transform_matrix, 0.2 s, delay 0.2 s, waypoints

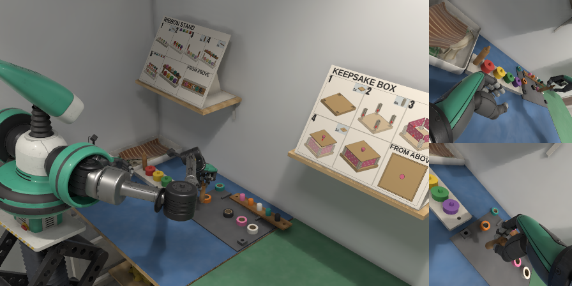R 537 -251 138, 0 2 -100, 98 18 0, 11, tips 16 32 123, 25 55 124, 6 61 125, -10 43 56, -22 41 51. L 460 106 90, -6 -97 -24, -96 -1 26, 22, tips 15 -28 124, 21 -66 126, 4 -66 125, -13 -66 122, -27 -68 109. Base. Camera -641 -1279 1165, 68 56 -47, 64 -77 1
right matrix: -0.176 0.984 0.001 0.537 0.984 0.176 0.022 -0.251 0.021 0.004 -1.000 0.138; gripper: 0.011; thumb: 0.016 0.032 0.123; index: 0.025 0.055 0.124; middle: 0.006 0.061 0.125; ring: -0.010 0.043 0.056; little: -0.022 0.041 0.051
left matrix: 0.258 -0.964 -0.059 0.460 -0.250 -0.007 -0.968 0.106 0.933 0.264 -0.243 0.090; gripper: 0.022; thumb: 0.015 -0.028 0.124; index: 0.021 -0.066 0.126; middle: 0.004 -0.066 0.125; ring: -0.013 -0.066 0.122; little: -0.027 -0.068 0.109
base: 0.000 0.000 0.000

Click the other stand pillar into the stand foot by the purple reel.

right matrix: -0.285 0.958 -0.001 0.563 0.958 0.285 0.030 -0.125 0.030 0.007 -1.000 0.128; gripper: 0.000; thumb: 0.019 0.062 0.110; index: 0.021 0.042 0.118; middle: 0.005 0.044 0.117; ring: -0.011 0.044 0.055; little: -0.021 0.040 0.052
left matrix: 0.257 -0.965 -0.059 0.460 -0.250 -0.007 -0.968 0.105 0.934 0.264 -0.243 0.089; index: 0.021 -0.065 0.125
